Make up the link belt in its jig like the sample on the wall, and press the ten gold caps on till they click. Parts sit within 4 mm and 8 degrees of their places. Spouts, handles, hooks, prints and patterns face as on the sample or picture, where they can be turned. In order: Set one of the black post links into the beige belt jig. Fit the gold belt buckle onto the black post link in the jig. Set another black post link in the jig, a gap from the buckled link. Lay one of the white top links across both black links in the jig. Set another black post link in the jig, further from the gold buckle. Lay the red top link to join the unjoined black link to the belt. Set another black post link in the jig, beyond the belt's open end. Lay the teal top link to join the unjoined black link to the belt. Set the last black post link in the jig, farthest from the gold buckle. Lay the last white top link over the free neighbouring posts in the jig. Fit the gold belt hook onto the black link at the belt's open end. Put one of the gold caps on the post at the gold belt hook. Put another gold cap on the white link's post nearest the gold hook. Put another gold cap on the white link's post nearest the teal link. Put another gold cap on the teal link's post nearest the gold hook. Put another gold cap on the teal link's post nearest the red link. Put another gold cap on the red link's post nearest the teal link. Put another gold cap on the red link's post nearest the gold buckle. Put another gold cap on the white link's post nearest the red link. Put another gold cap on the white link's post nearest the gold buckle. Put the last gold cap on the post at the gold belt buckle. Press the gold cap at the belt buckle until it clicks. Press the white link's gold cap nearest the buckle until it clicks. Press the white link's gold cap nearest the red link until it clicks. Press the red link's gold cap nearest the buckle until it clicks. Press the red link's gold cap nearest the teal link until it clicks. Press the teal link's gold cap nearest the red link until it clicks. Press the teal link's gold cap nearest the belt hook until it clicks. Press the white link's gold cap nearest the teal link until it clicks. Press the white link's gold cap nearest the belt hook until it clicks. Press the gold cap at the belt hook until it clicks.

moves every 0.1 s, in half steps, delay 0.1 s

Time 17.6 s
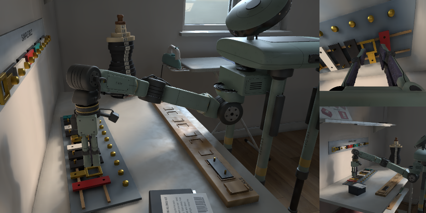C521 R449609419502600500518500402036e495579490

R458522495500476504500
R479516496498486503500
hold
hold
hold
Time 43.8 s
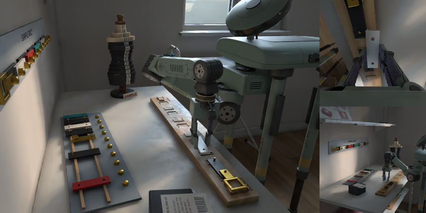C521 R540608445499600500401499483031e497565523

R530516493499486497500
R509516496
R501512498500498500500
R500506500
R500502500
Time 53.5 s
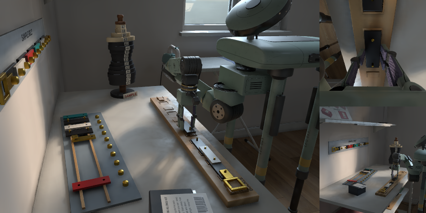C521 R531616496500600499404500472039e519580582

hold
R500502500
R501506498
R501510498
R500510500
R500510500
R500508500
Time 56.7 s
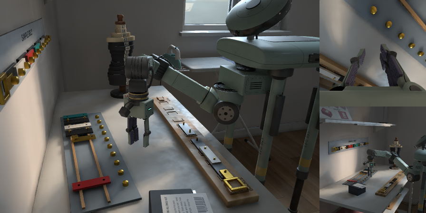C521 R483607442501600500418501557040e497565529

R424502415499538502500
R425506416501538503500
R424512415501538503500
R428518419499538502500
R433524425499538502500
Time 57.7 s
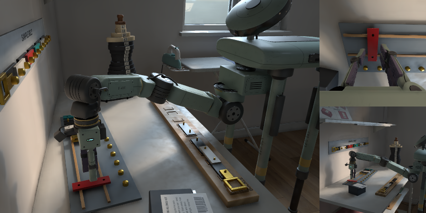C521 R453613407500600500462500592040e500574481

hold
hold
R500518500
R500532500
R498536499
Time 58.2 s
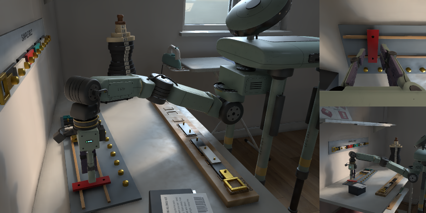C521 R453614407499600500462500593040e500574481

R500526500
R500512500
R500504500
hold
R500500500500502500490
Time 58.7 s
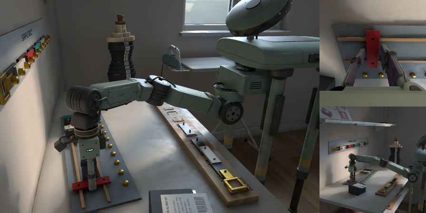C521 R452620407499600500462500593040e498576483

hold
R500500500
hold
R500500500500500500497
hold
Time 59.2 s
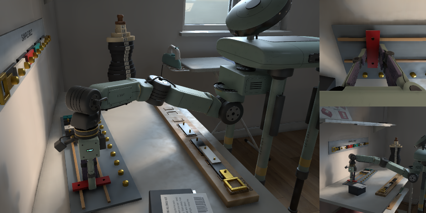C521 R452620407500600500463500593032e498576483

hold
R500480500500500500490
R502460501500498500500
R510444506500492500500
R522446518500484500500
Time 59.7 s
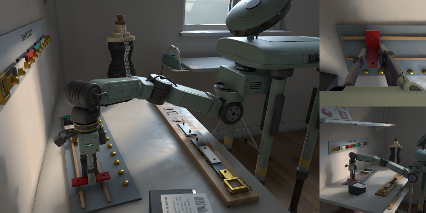C521 R453615407499600500462500593031e499575482

R541458537500474500500
R562476553501466498500
R573490564501462498500
R580498569499462497500
R581500570499462497500
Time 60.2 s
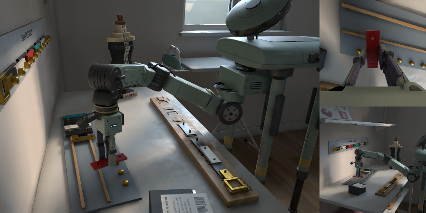C521 R466607419498600500439499579031e497567499

R581502567502462497500e488516584
R581500567502462497500e487526574
R578500568502462497500
R578498568501462498500
R581500567501462498500
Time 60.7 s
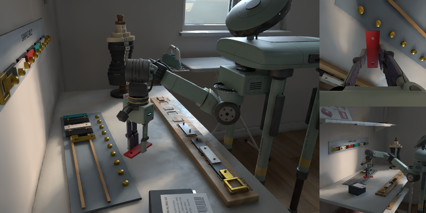C521 R487607437499600500416499554031e495568522

R581502567501462498500
R581502567502462497500
R580500569502462497500
R580500569502460497500e514506561
R581500570501460498500
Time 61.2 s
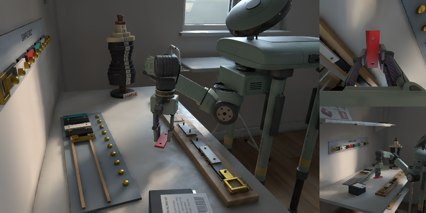C521 R507607454499600500403499523031e497570539

R583500568501462498500
R581500567501462498500
R577502565502462497500
R571506561502462497500e507522535
R560510551502464497500e509516531
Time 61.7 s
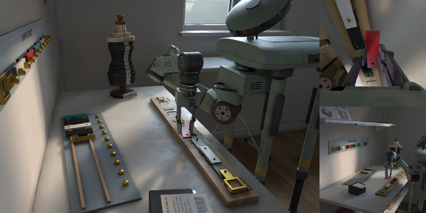C521 R528608472499600500401499489031e500574552

R543514536501474498500
R524516518499486497500
R508514505499494497500
R502512501
hold
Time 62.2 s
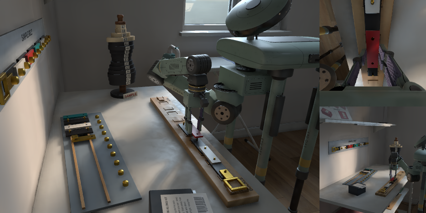C521 R536611478500600500404500473031e501578557

hold
R500500500
hold
R500502500
R500504500500498500500
R501508498
R501510498e502496504
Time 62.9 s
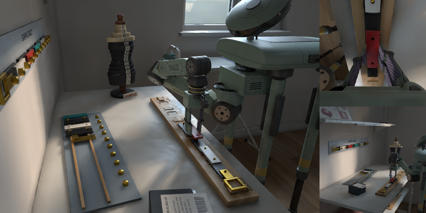C521 R536613478500600500404500472031e501578557

R500512500e511488509
R500512500e515484514
R500514500e514486511
R500512500e508494510
R499512502
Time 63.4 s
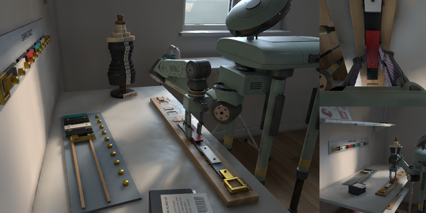C521 R536616478500600500404500472031e503576559

R500508500
hold
hold
R500502500500500500510
R500502500500500500508
hold
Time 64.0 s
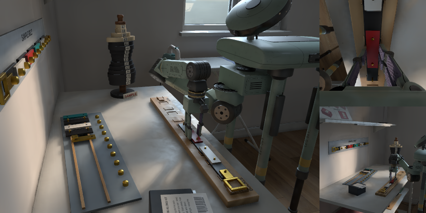C521 R536617478500600500404500472031e503576560

hold
R500492500
R500478500
R493464500500504500500
R483458501500510500500
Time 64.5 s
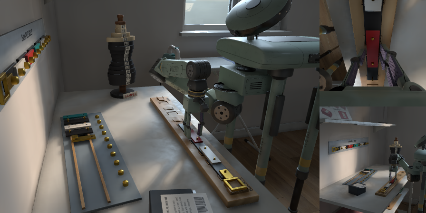C521 R536615478500600499404500472039e503575560

R460464503500520500507
R430476506500530500500
R405488509501536498500
R395496510500538500500
R392500510502538501500
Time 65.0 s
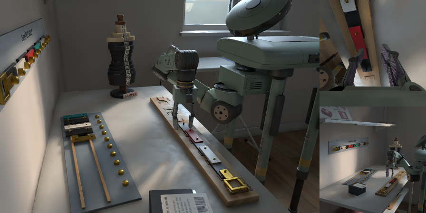C521 R522607479501600500400501492046e506574564

R389500511501538503500
R388500510501538503500
R388502510501540503500
R390502509501540503500
R390500509499538502500
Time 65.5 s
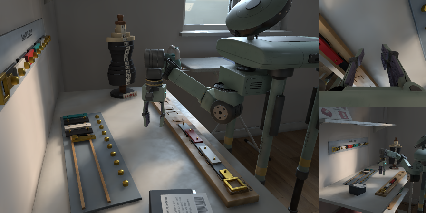C521 R494607482501600500403501526046e508575566

R389500508499538502500
R390500509501538503500
R389500508501538503500
R388500510501538503500
R389502508501538503500
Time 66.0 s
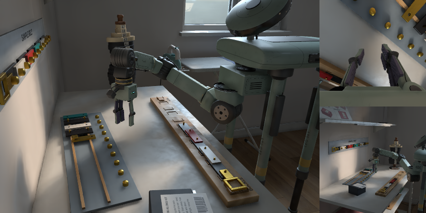C521 R465607484501600500418501557046e505573561

R391500508501538503500
R389504508501540503500
R390508507501538503500
R391516508501538503500
R400522506501538503500
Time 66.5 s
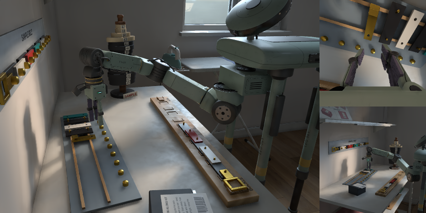C521 R437608487501600500442501581046e498573547

R421526505501534503500
R451524503501522503500
R477516500500512504500
R491508499
hold
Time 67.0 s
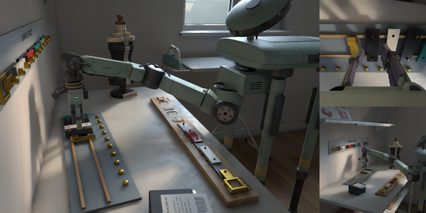C521 R420613488501600500463500593046e493577535

hold
R501516498500498500500
R501532498
R500536500
R500524500
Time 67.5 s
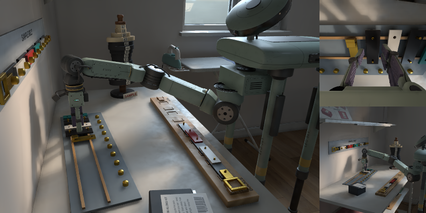C521 R420617488500600500463500593046e493578537

R500512500
hold
hold
R500500500500498500492
hold
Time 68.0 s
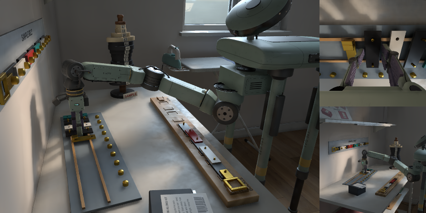C521 R420620488500600500463500593046e493580538

hold
hold
R500500500500500500497
hold
hold
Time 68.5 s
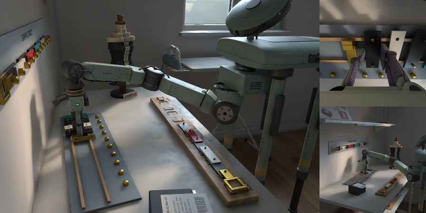C521 R420620488500600500462500593039e493580538

R500480500500500500490
R503460499
R512444503500494500500
R524444510500484500500
R550458522500474500500
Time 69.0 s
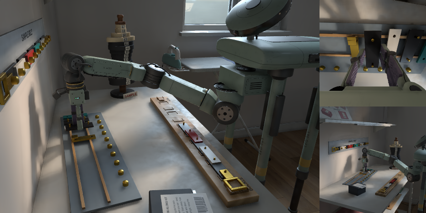C521 R422612488500600500460500591039e493577537

R574476532500466500500
R591490540501462498500
R598496540499460497500
R598502540499462497500
R598502540499462497500e543512579
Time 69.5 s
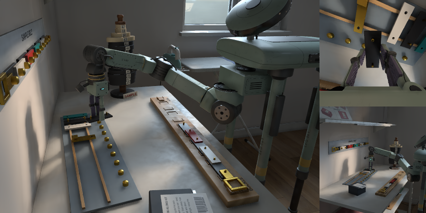C521 R442607497499600500433499575039e502573556

R598500540499462497500
R596500539499462497500
R598500543501462498500
R595500540501462498500e566492560
R596502539499462497500e570492558
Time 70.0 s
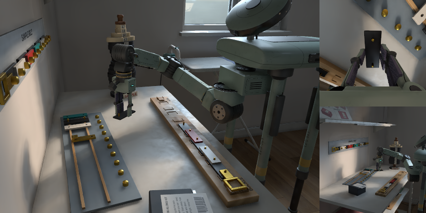C521 R467607508498600500412499548039e515576576

R598500540500462496500e570502558
R598500543499460497500e578498553
R597500541501460498500e578500549
R598500540501462498500e585500546
R596502539499462497500e585504541
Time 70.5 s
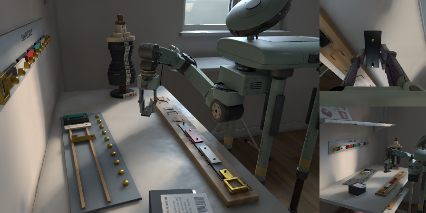C521 R492607518498600500401498515039e535575590

R596500539499462497500e593502537
R596502539499462497500e596508534
R588510536501462498500e598508528
R574518532499464497500e596506520
R553526521499472497500e578500511
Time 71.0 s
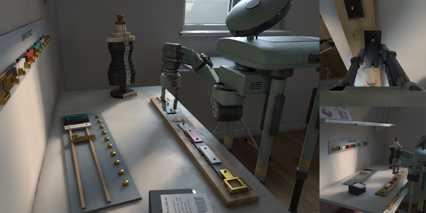C521 R515609528499600500402499482039e559576600

R527530510499484497500e543504506
R510530504
R502526501
R500514500
hold
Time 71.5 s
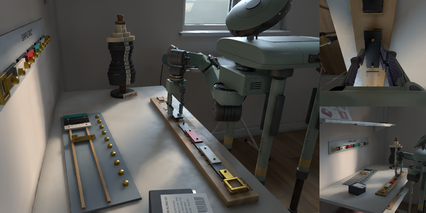C521 R521616530500600500404500472039e570578602

hold
R500502500
R500506500
R500510500
R500510500
R500510500
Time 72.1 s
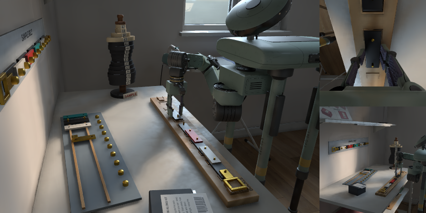C521 R521617530500600500404500472039e569579602

R499508502
hold
hold
R500502500500498500510
R500502500500498500508
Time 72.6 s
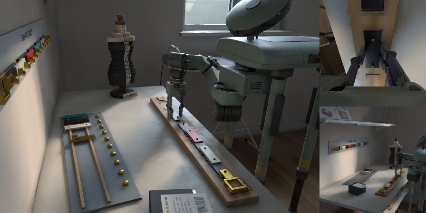C521 R520619530500600500404500472039e569580603

hold
hold
R500490500
R500474500
R493458500500504500500
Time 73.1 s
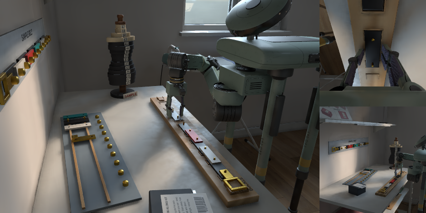C521 R521617530500600500404500472047e569580603

R484452499500510500500
R461458502500520500493
R432472500500530500500
R408486499500536500500e443470478
R398496500502538501500e427486481
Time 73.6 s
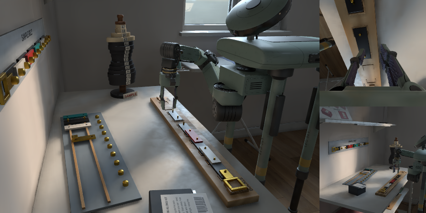C521 R510608530500600500401500488040e565572599

R393500502502538501500e420496481
R391502501501538503500e417506479
R391502501501538503500e424502474
R391502501501538503500e426502471
R391500501501538503500e426504468
